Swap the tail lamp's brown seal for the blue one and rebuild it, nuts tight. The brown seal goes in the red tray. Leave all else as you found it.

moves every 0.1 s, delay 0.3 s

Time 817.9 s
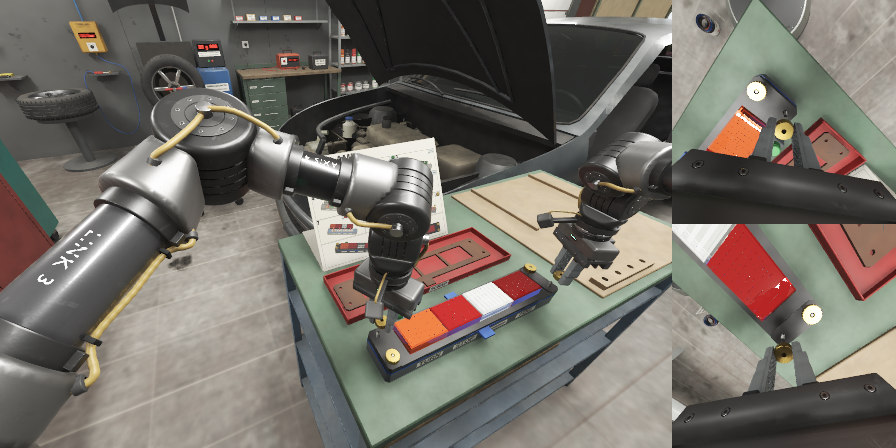C536 R627620362500600500506500600023e617533302 L522620333500600500419500559023e464530329

R500505500 L500505499
R501506500 L501506499500500500500
R500507500 L500508500
R499509500 L499509500
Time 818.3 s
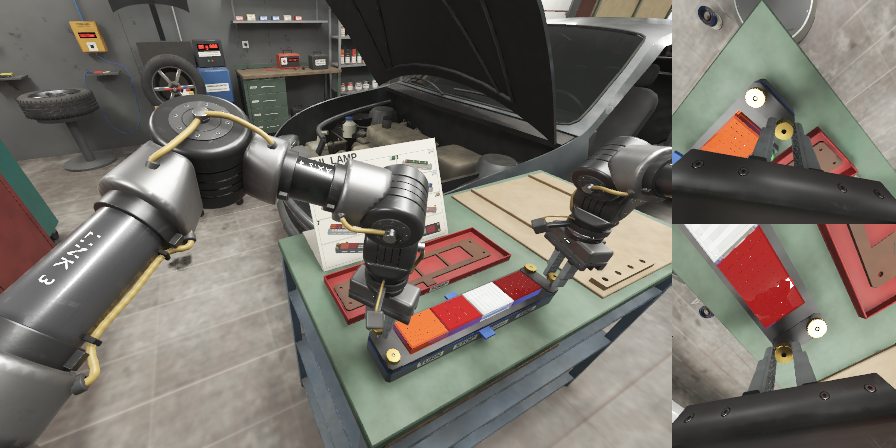C536 R625621363500600500496500600023e616533302 L520621331500600500415500553023e463531330

L499507500
hold
R500501499
hold
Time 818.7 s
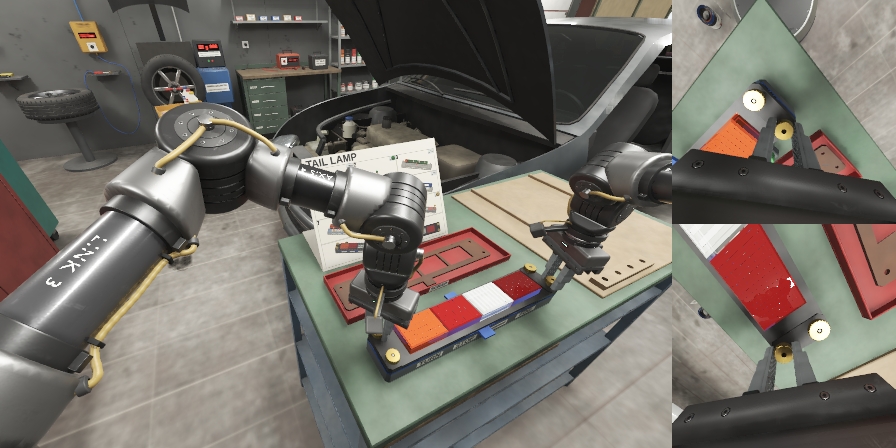C536 R625624363500600500496500600023e616535303 L521624331500600500415500553023e463533330

hold
R500501499500524500500 L499501499500524500500
R500501499500548500500 L499501499500549500500e503488496
R500501499500564500500 L499501499500566500500
R500501500500567500500 L499501499500569500500
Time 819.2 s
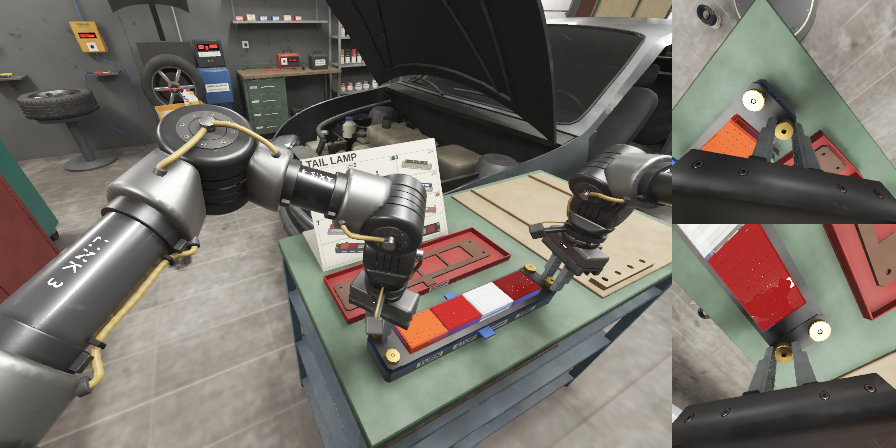C536 R625624363500600500497500600023e616535303 L521625331500600500416500554023e463534330

R500501500500568500500 L499501499500569500500e506485493
R500501500500568500500 L499501499500568500500
R500501500500567500500e501508501 L499501499500568500500
R500501500500567500500e501503500 L500501499500569500500
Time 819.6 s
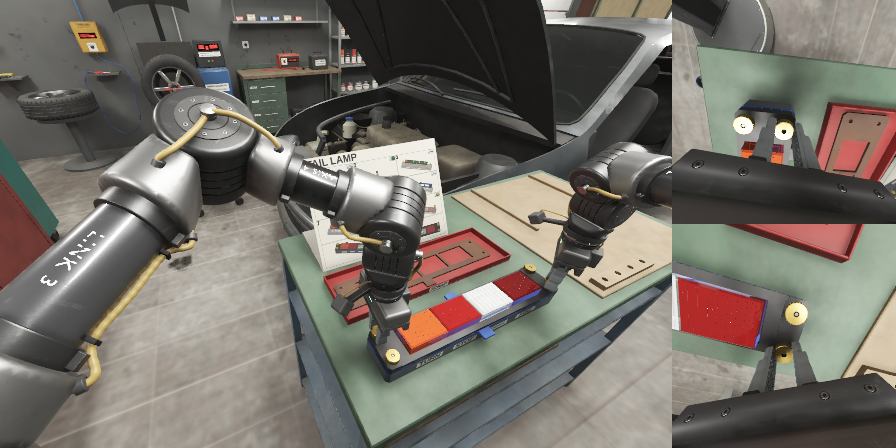C536 R625625363500600500577500564023e618540303 L521625331500600500492500600023e465528328

R500501500500567500500e500499500 L500501499500569500500
R500501500500568500500e499501501 L499501499500569500500
R500501500500568500500e499501501 L499501499500569500500
R500501500500567500500e500500500 L499501499500569500500e504493495
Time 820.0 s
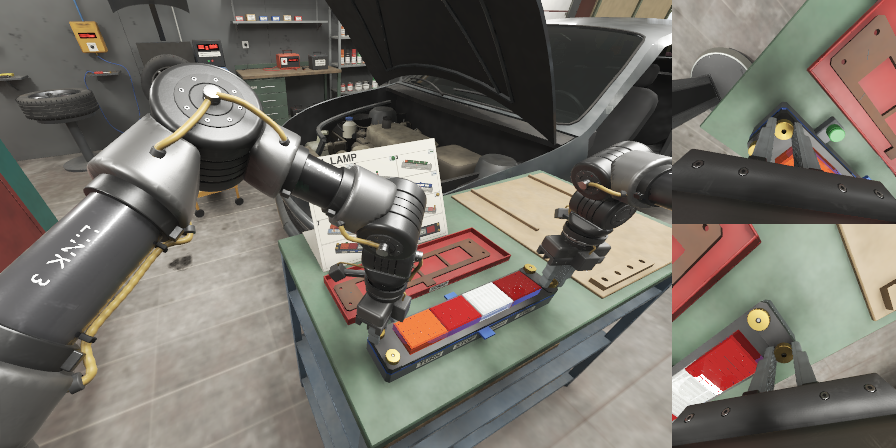C536 R625625363500600500600500494023e618542303 L521625331500600500564500577023e467524326

R500501499500567500500e499499500 L499501499500569500500e500500500
R500501499500567500500e500499500 L499501499500568500500
R500501499500567500500 L499501499500569500500e499501501
R500501499500568500500e499501501 L499501499500569500500e500501501
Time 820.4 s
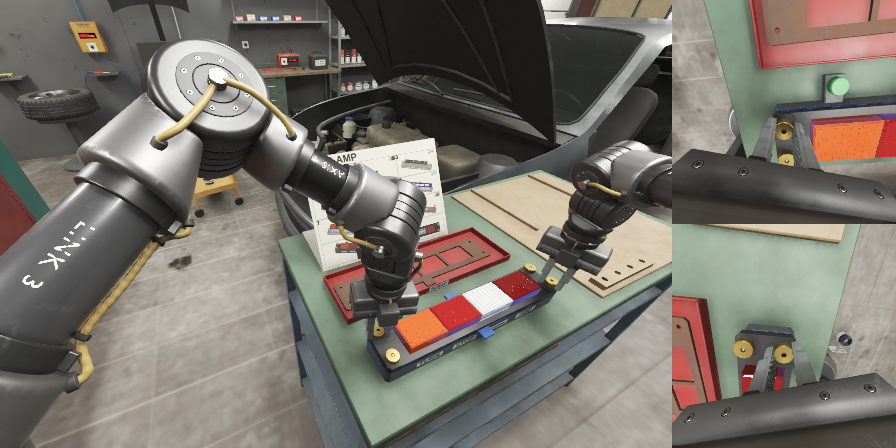C536 R625624363500600500560500420023e618542303 L521625331500600500600500499023e469519323

R500501499500567500500e499501501 L499501499500568500500e499502502
R500501499500568500500e499499500 L499501499500569500500e500501501
R500501499500567500500e500501500 L499501499500569500500e500500500
R500501499500567500500e500500500 L499501499500569500500e497502502
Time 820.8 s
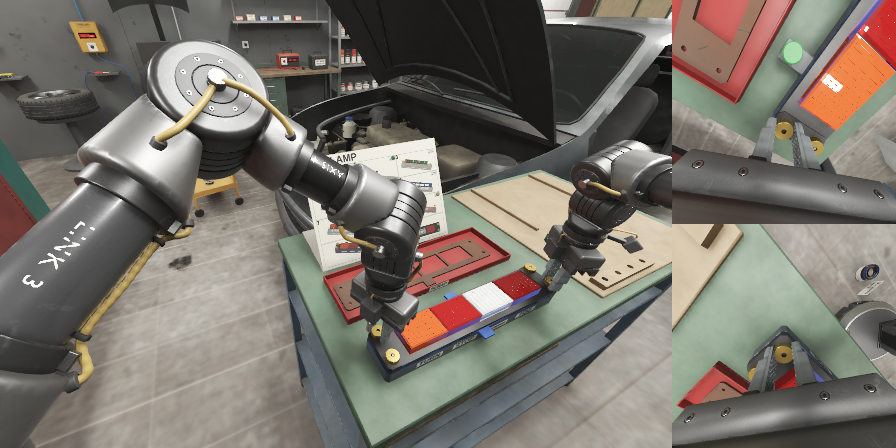C536 R625625363500600500477500403023e618542303 L521625331500600500563500423023e469519323

R500501499500567500500e500500500 L499501499500570500500
R500501499500567500500 L499501499500569500500e499501501
R500501499500567500500e501502500 L499501499500569500500e499501501
R500501499500567500500e501499500 L499501499500568500500e498503502
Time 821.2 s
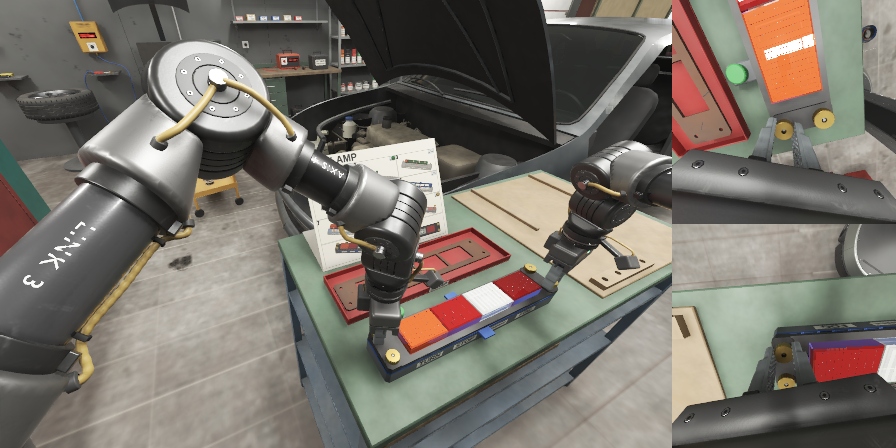C536 R625625363500600500411500455023e618542303 L521625331500600500480500402023e469519323

R500501499500567500500 L499501499500569500500
R500501499500563500500 L499501499500565500500
R500501499500543500500 L499501499500545500500
R500501499500520500500
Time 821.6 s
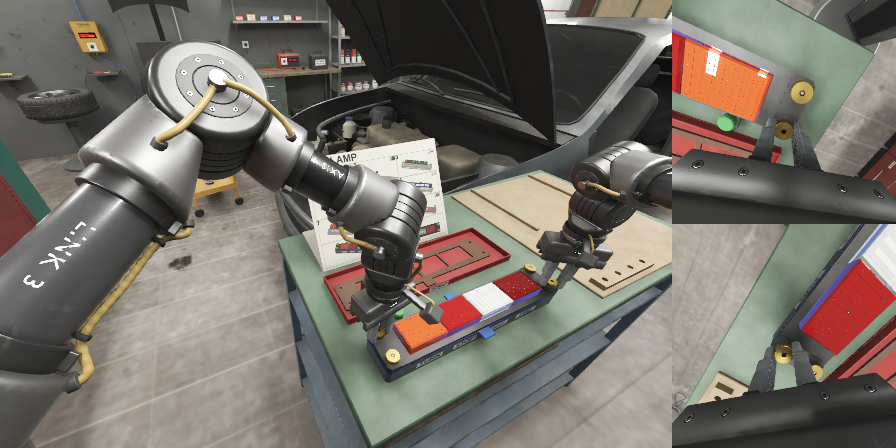C536 R625625363500600500408500539023e618542303 L521625331500600500412500453023e469519323

L499501500500505500500
hold
hold
hold
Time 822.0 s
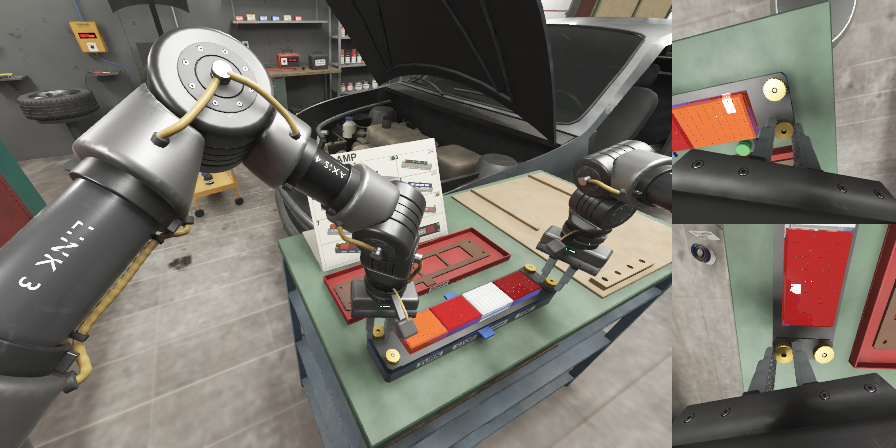C536 R625625363500600500437500578023e618544304 L521625331500600500400500502023e470517321

R500501499500499500511 L499501500500500500511
hold
hold
hold
hold
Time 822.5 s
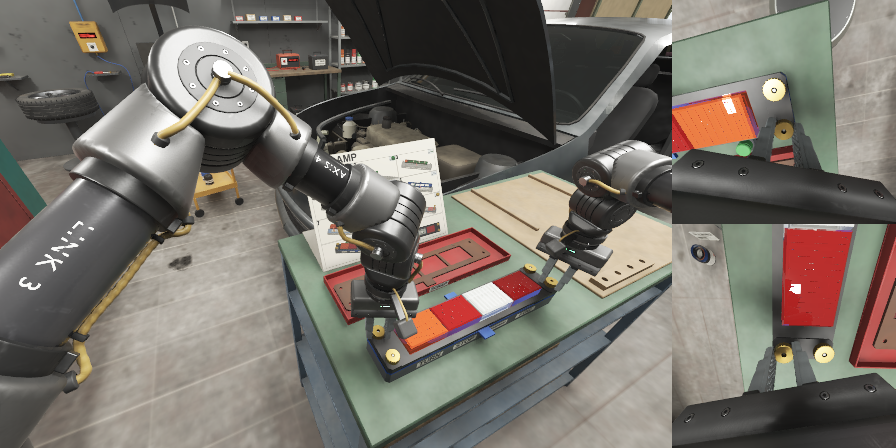C536 R625625363500600500437500578026e618544304 L520625331500600500400500502034e471517321

hold
R499499500500487500500 L500499500500487500500
R499499500500465500500e499491499 L500499500500465500500
R499499500500446500500 L500500500500445500500
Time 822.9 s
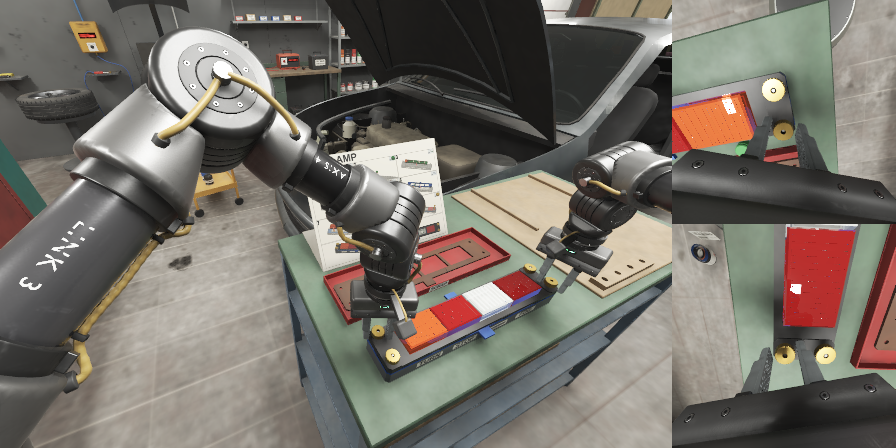C536 R625625363500600500437500578034e618544303 L520625331500600500400500502034e470517321

R500500500500437500500 L499501500500436500500
R500500500500435500500 L499500500500435500500
R500500500500435500500 L500500500500435500500
R500499500500434500500 L500500500500435500500
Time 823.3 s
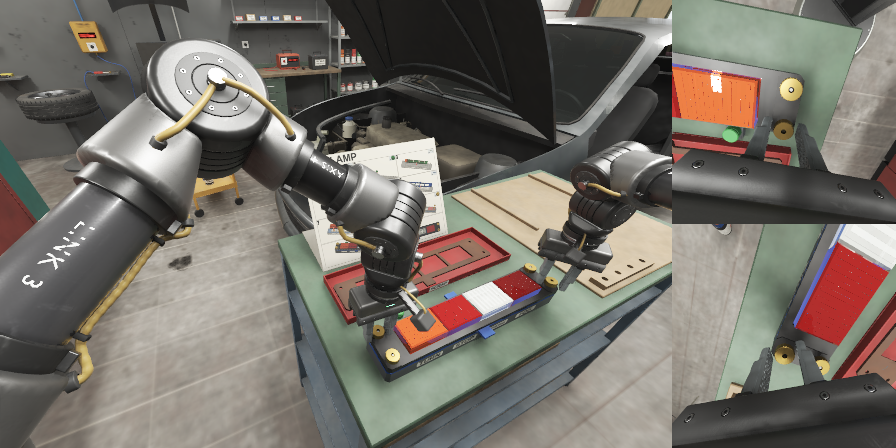C536 R625625363500600500408500540034e618542303 L520625331500600500410500456034e469519323

R500499500500435500500e499496500 L500500499500435500500
R500499500500435500500 L500500500500435500500
R499500500500435500500e501500499 L500500499500435500500
R500500500500435500500 L500500500500435500500e498511504
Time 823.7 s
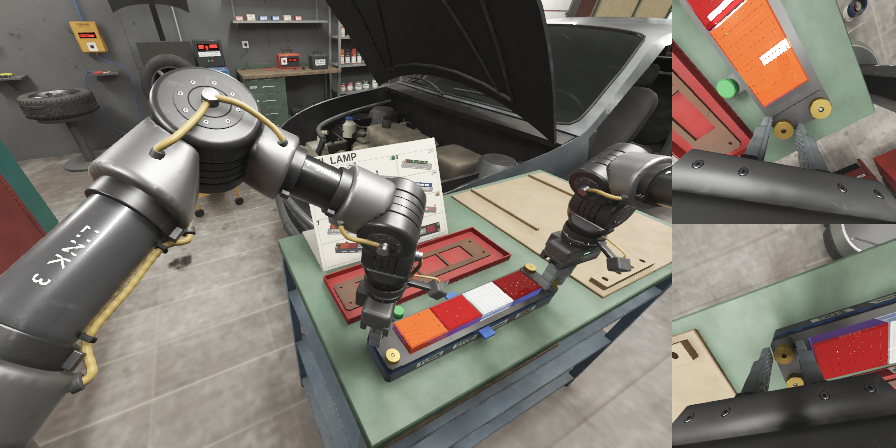C536 R625625363500600500409500458034e617538303 L520625331500600500473500404034e466525327

R500500499500435500500e501502500 L500500500500435500500
R500499500500435500500e500501500 L500499500500435500500
R500500500500435500500e501504500 L500500499500435500500e499507502
R500500500500434500500e500501500 L500500500500434501500
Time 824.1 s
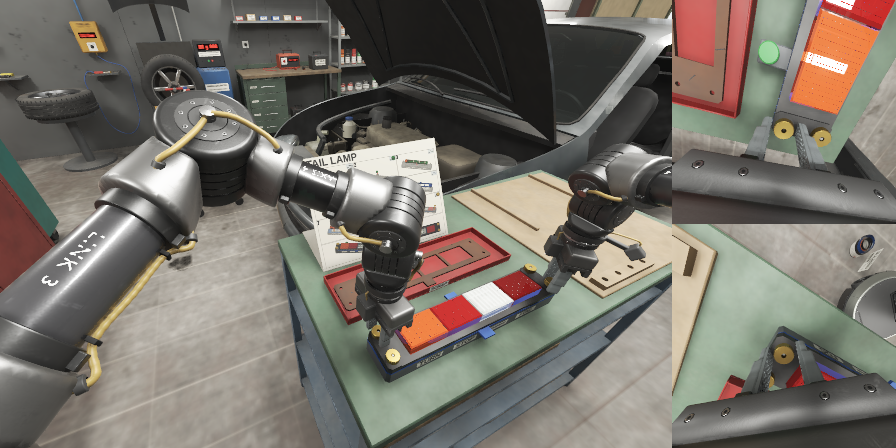C536 R625625363500600500471500404034e617538303 L520625331500600500554500416034e464530329

R499500500500435500500e501501500 L499500500500435501500e502499499
R500500499500435500500 L500500500500434500500e500500500
R500499500500435500500e500499500 L500500499500435500500e499499500
R500499500500434500500e501501500 L500500500500434500500e499501500
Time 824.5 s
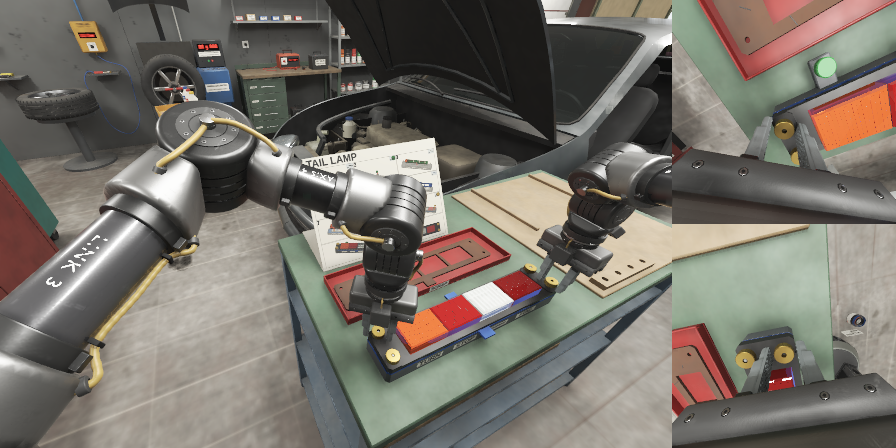C536 R625625363500600500553500415034e617538303 L521625331500600500599500485034e463533330

R500500500500435500500 L499500500500435500500e500500500
R500500500500435500500e501500500 L500500500500435500500e500498499
R500499500500435500500 L500499500500435500500
R500500500500435500500e501502500 L500499500500435500500e499499500
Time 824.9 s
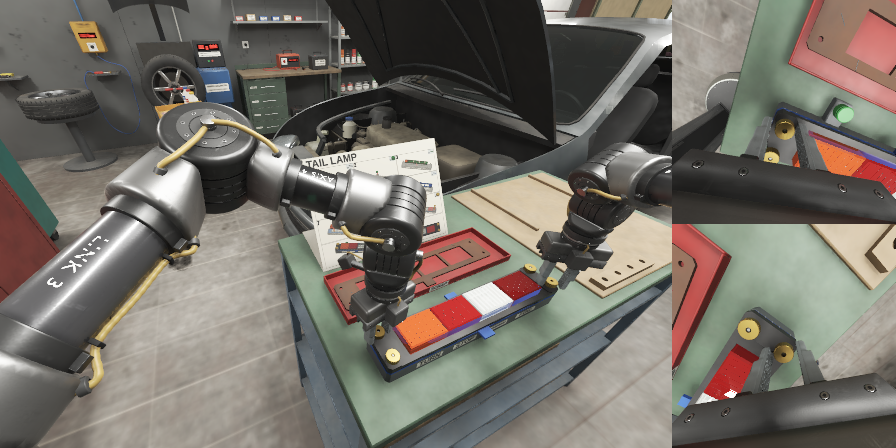C536 R625625363500600500599500483034e617538303 L521625331500600500577500564034e464533330

R500500500500434500500e501502500 L500500500500435500500e500501500
R500500500500435500500 L500500500500435500500e502495498
R500500500500435500500e500499500 L500500499500435500500
R499499500500447500500 L500499500500447500500
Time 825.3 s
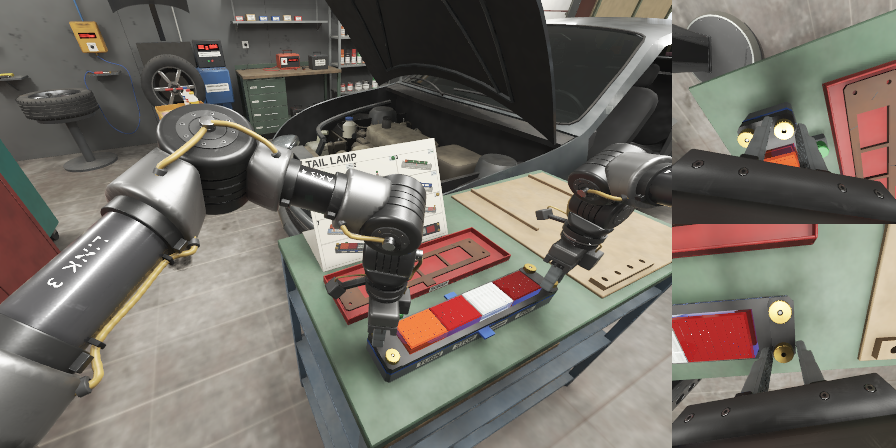C536 R625625363500600500578500563034e617537303 L521625331500600500502500600034e463534330

R499500499500470501500 L499500500500470500500
R500500500500490500500 L499500500500490500500
R500500500
hold
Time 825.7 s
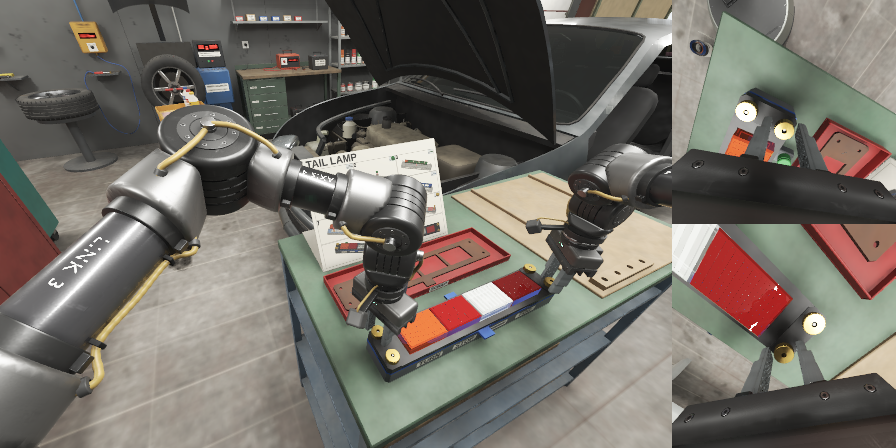C536 R625625363500600500514500599034e617538303 L521625331500600500433500575034e463534331

R500499499500500500466 L500500500500500500466
hold
hold
L500500500
R499500500499504500500 L500500500500504500500
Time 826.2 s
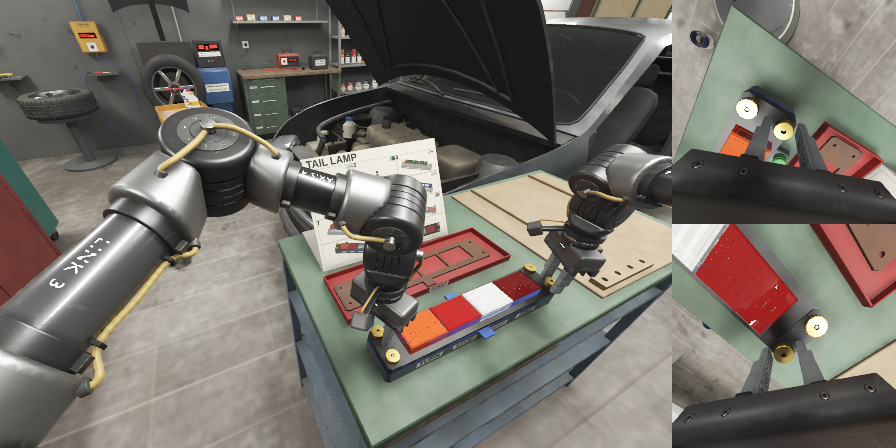C536 R625625363500600500510500599034e617537303 L520625331500600500431500572034e463535331

R499500500500524500500 L500500500500524500500e501493498
R499500500500546500500 L500500500500546500500
R499500500500561500500 L500500500500561500500
R499500500500565500500 L500500500500564500500e504485494
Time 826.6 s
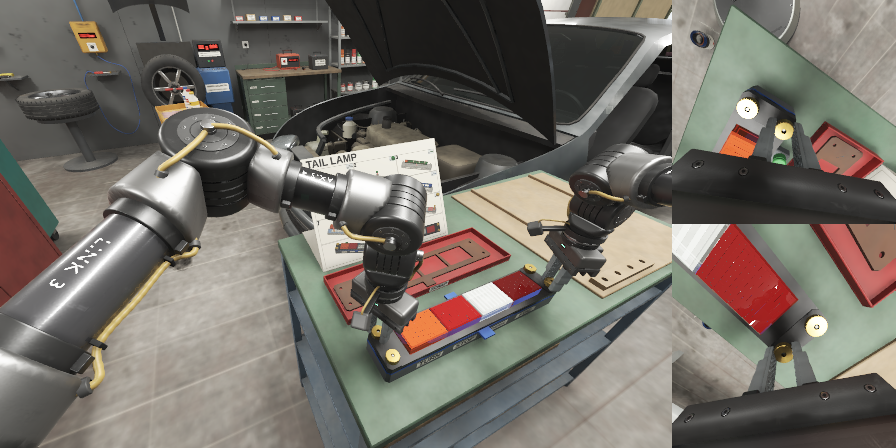C536 R625625363500600500511500599023e617537303 L520625331500600500431500573023e463535331

R499500500500565500500 L500500500500565500500
R500500500500565500500e501505500 L500500500500565500500
R500500500500566500500e500500500 L500500500500566500500
R500500500500566500500e499497500 L500500499500566500500
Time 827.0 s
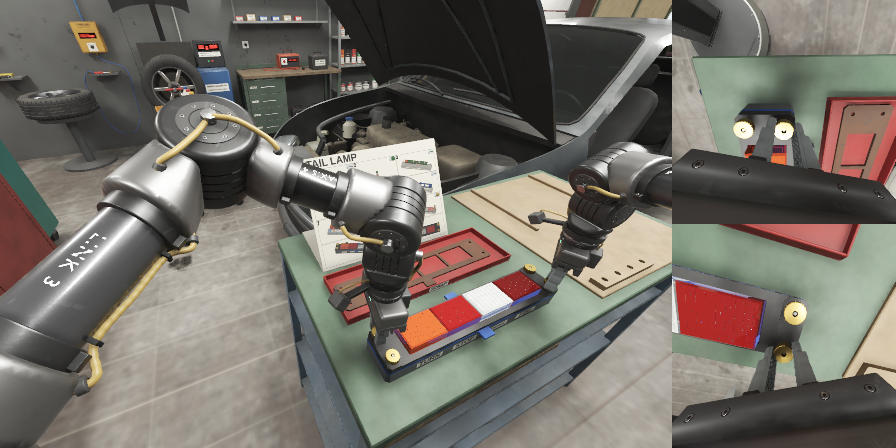C536 R625625363500600500571500571023e618541303 L520625331500600500492500600023e464530329

R500500500500566500500 L500500499500566500500e508484491
R500500500500566500500e500501500 L500500499500565500500
R500500500500566500500e500500500 L500500499500566500500
R500500500500565500500e500498500 L500500499500566500500e505493495
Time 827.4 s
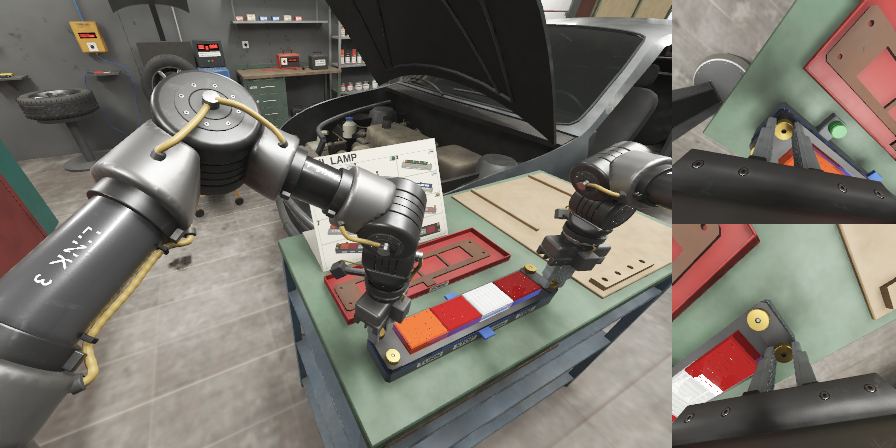C536 R625625363500600500600500494023e618542303 L521625331500600500569500572023e466525327

R500500500500565500500 L499500499500565501500
R500500500500565500500e500501500 L499500499500564500500e500500500
R500500500500565500500e500499500 L499500499500565500500e500499499
R500500500500565499500e499497500 L499500499500565500500e499502501
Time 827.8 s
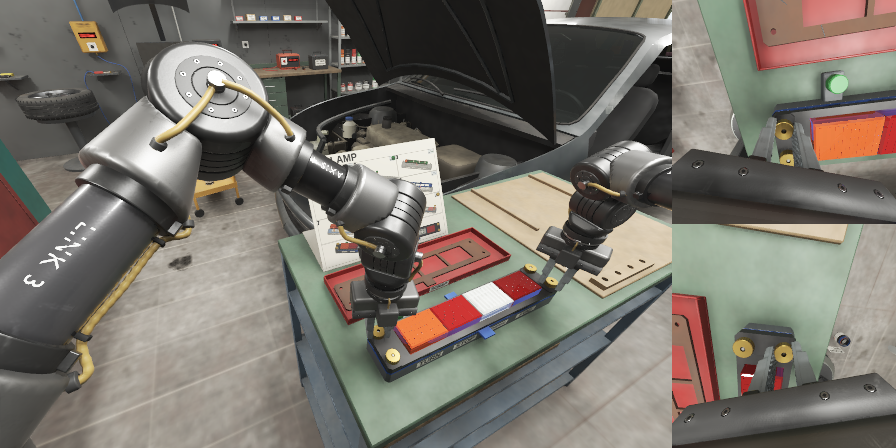C536 R625625363500600500561500421023e618542303 L521625331500600500600500495023e469519323

R500500500500565499500e500499500 L499500499500565500500e500501501
R500500500500565500500e500501500 L499500499500565500500e499501501
R500500500500565500500e500500500 L499500499500565500500e500502501
R500500499500566500500e499500500 L499500500500565500500e500500500
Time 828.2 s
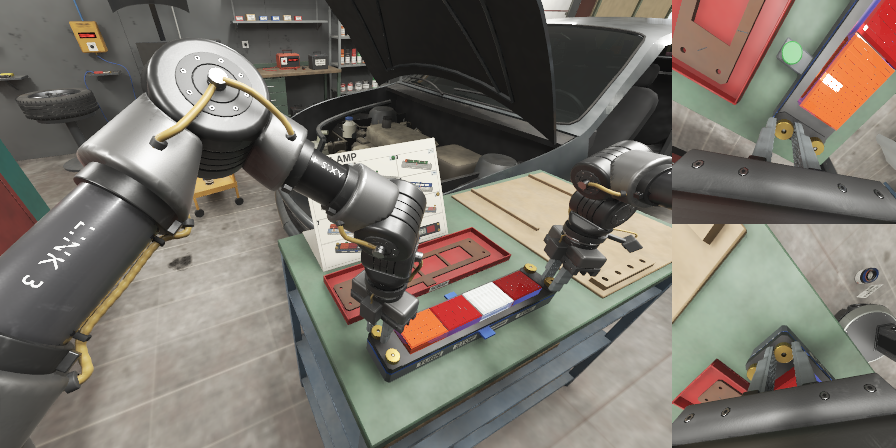C536 R625625363500600500482500402023e618542303 L521625331500600500563500422023e469519323

R500500499500565500500 L499500500500565500500e499501501
R500500499500566500500e499500501 L499500500500566500500
R500500499499565500500e499500501 L499500500500565500500e499501501
R500500499500566500500e499499501 L499500500501565500500
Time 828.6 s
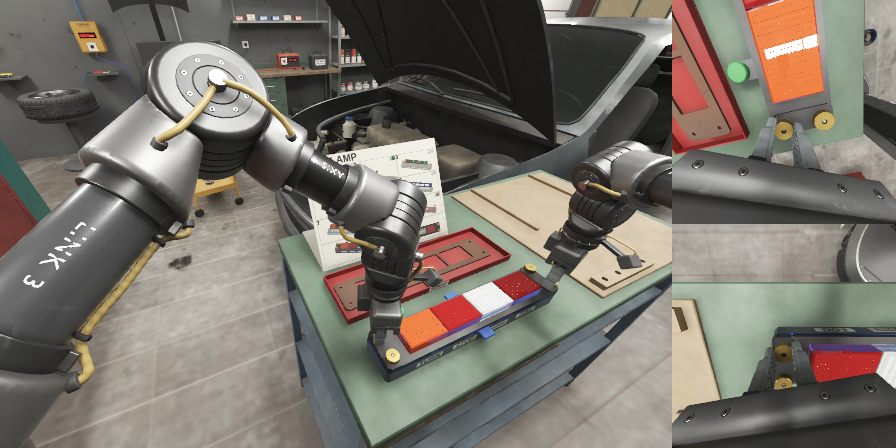C536 R625625363500600500415500448023e618542303 L521625331500600500484500401023e469519323

R500500499500566500500e500502501 L499500500500565500500
R500500499500561500500 L499500500500561500500
R500500499500541500500 L499500500500542500500
R499500499500520500500
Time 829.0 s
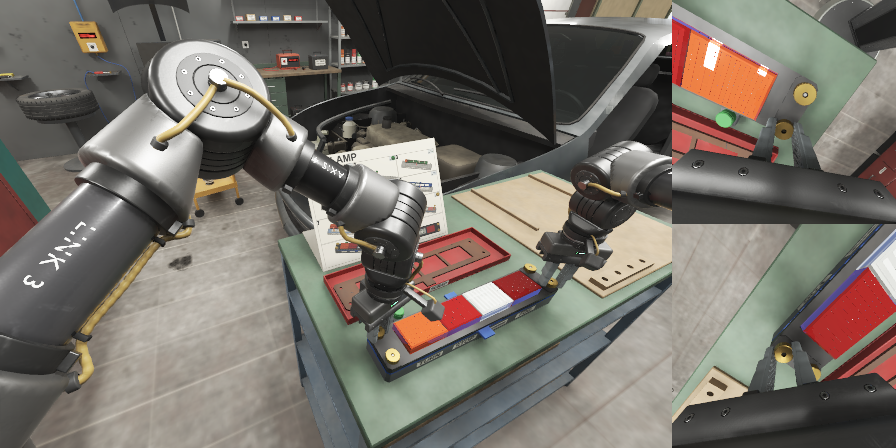C536 R625625363500600500405500530023e618542303 L521625331500600500415500447023e469519323

hold
hold
hold
R499500500500499500511 L499500500500500500511
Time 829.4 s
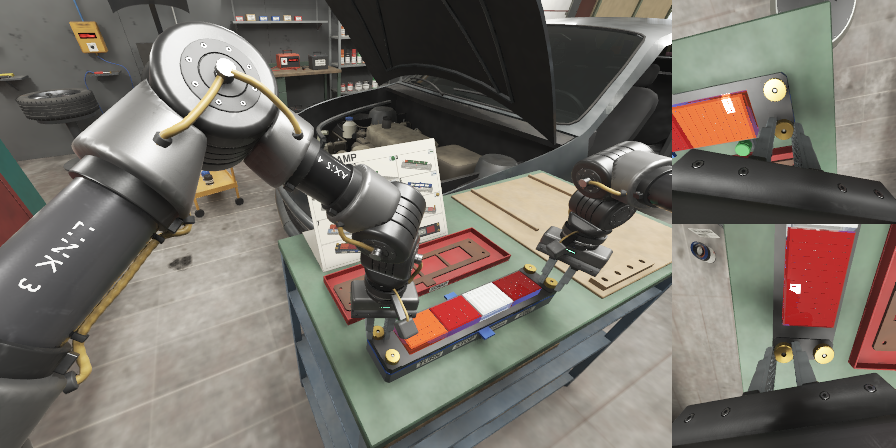C536 R625625363500600500437500578023e619544303 L521625331500600500400500502023e471516320

hold
hold
L500500500
hold
hold
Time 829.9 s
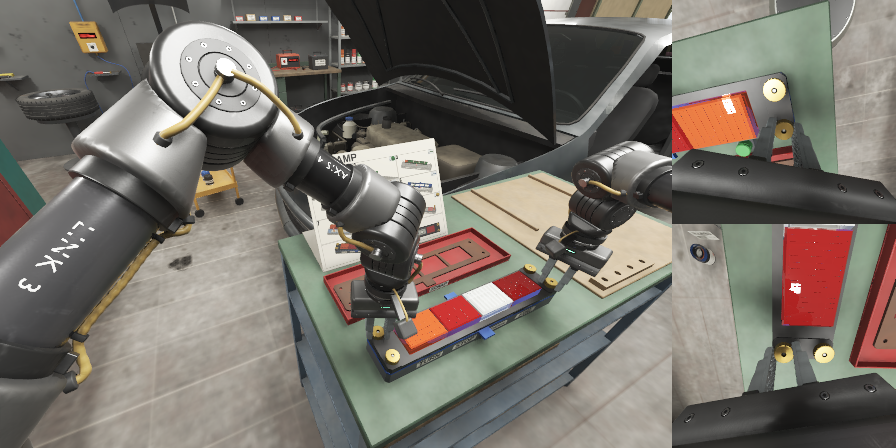C536 R625625363500600500437500578030e618544303 L520625331500600500400500502028e471516321

R501500499500487500500 L500500500500488500500
R500500499500465500500 L500500500500465500500
R500500500500445500500e497488500 L500500500500445500500
R499499501500436500500 L500500500501436500500
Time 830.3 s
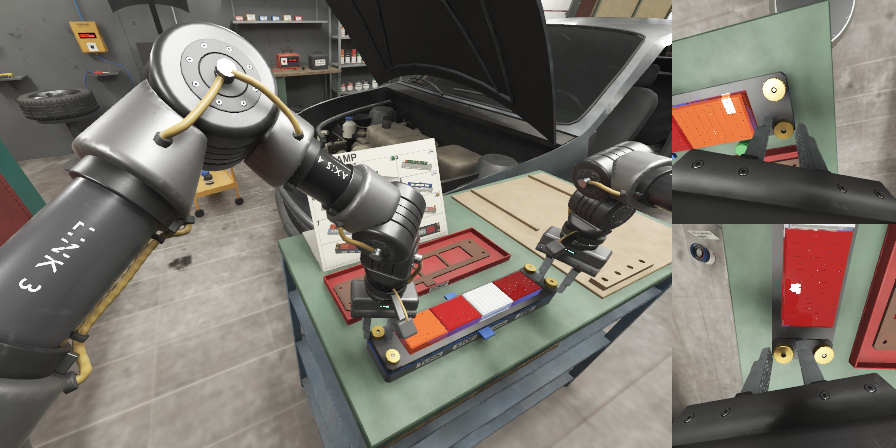C536 R625625363500600500437500577034e619544303 L520625331500600500400500502034e471516321

R499499500500435500500 L499500500501435500500
R499499499500435500500 L499499500500434500500
R500500499500435500500e498496501 L500500500500435500500
R500500500500435500500e498501502 L500500500500435500500
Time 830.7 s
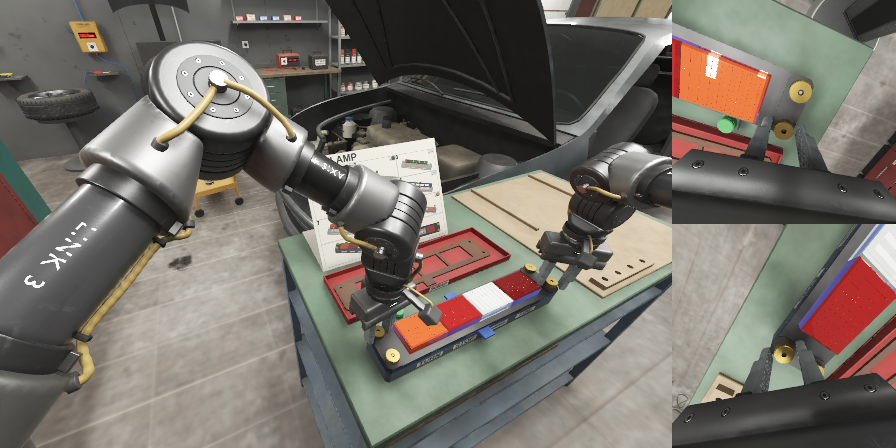C536 R625625363500600500402500520034e618540303 L521625331500600500421500439034e469519323

R500500500500435500500 L500500500500435500500
R500500500500435500500e499501501 L500500500500435500500
R500499500500435500500 L500500500500435500500
R500500500500435500500e500501500 L499500500500435500500
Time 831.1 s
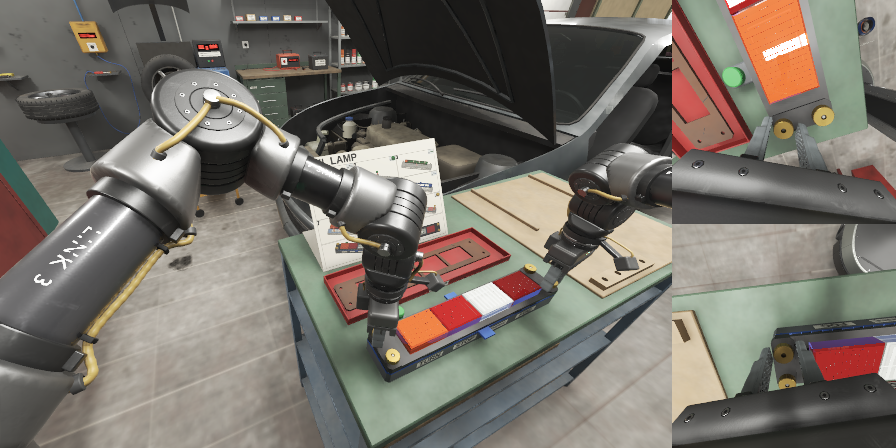C536 R625625363500600500420500440034e617538303 L520625331500600500494500400034e466525327

R500499500500435500500e500501500 L500500500500435500500
R500500500500434500500 L500500499500434500500e499509503
R500500500500435500500e501500499 L500501499500436500500e501502500
R500500499500435500500e501500499 L499500500500436501500
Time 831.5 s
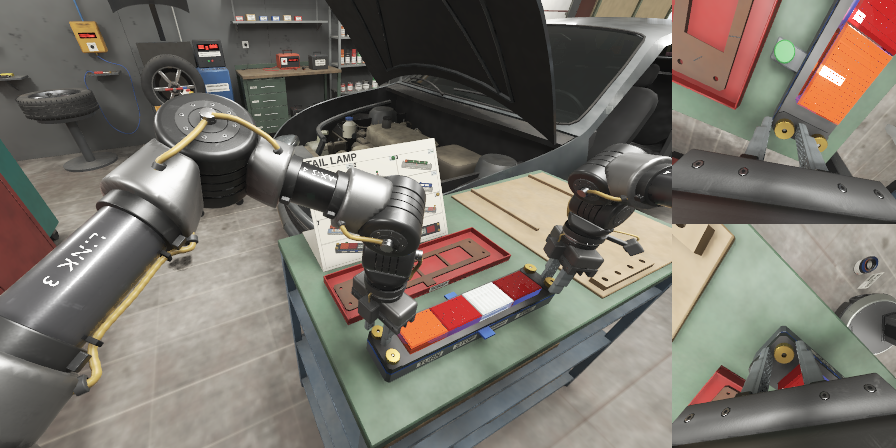C536 R625625363500600500492500400034e617538303 L520625331500600500571500429034e464531329

R500500499500435500500e503503499 L499500500500435501500e501499499
R500499500500435500500 L500499500500434500500
R500500501500435500500e501500499 L500500500500434500500e501496499
R500500500500435500500e501501499 L500500499500435500500
